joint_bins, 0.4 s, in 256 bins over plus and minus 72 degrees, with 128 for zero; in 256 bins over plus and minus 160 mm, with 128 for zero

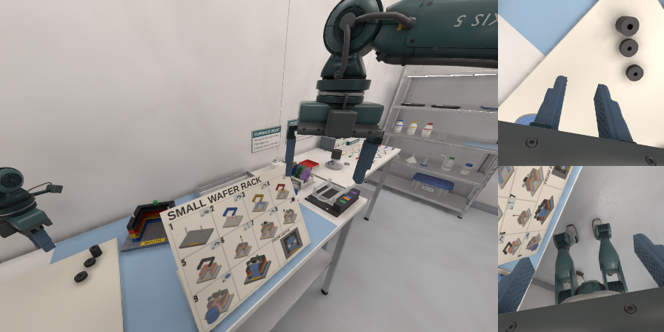R joints 133 20 -102 86 -50 97 -116, 413 -56 377, 0 0 -100, 0 -100 0, 110. L joints 88 96 -91 77 91 -88 -26, 315 656 116, 0 0 -100, -13 -99 0, 32. Torso joints 410. Base. Camera 119 20 520, 88 19 -44, 21 -98 0

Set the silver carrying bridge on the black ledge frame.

128 128 128 128 128 128 128 255 132 146 120 119 129 132 139 73 128 128 128 128
